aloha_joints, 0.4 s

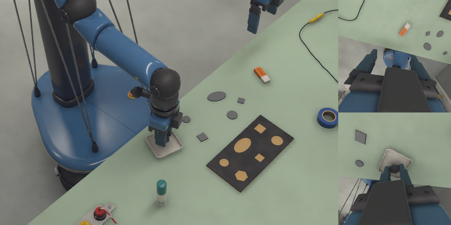R joints 6 21 68 0 -90 -21, 561 -264 38, 0 0 -100, 26 -97 0, 29. L joints -6 27 85 0 -112 6, 583 163 181, 0 0 -100, 0 -100 0, 94. Torso joints 762. Camera 1101 -971 1295, -36 49 -79, 79 62 2
[-0.105, 0.471, 1.487, 0.000, -1.958, 0.107, 1.00, 0.099, 0.371, 1.190, 0.000, -1.562, -0.359, 0.30, 0.762]

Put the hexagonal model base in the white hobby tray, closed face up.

[-0.105, 0.470, 1.487, 0.000, -1.958, 0.106, 1.00, 0.097, 0.382, 1.111, 0.000, -1.494, -0.356, 0.24, 0.762]
